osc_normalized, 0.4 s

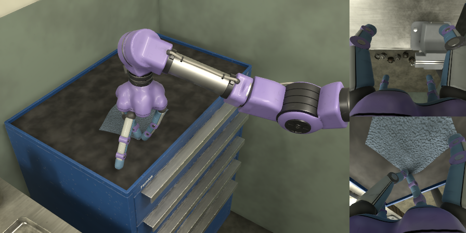R 671 -590 981, 3 -2 -100, -87 50 -4, 0, tips 0 -11 183, 126 0 171, 0 7 182, -131 0 169. L 736 22 1058, 0 0 -100, 6 -100 0, 195, tips 0 110 179, 110 0 179, 0 -110 179, -110 0 179. Camera 692 221 1723, -10 -76 -65, -99 13 0

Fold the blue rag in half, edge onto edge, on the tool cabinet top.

[-0.008, -0.033, 0.083, -0.014, -0.013, 0.001, 1.00, 0.000, 0.000, 0.000, 0.000, 0.000, 0.000, 0.000, 0.000, 0.000, 0.031, 0.000, 0.020, 0.000, 0.000, 0.000, 0.000, 0.000, 0.000, -1.00, 0.000, 0.000, 0.000, 0.000, 0.000, 0.000, 0.000, 0.000, 0.000, 0.000, 0.000, 0.000]
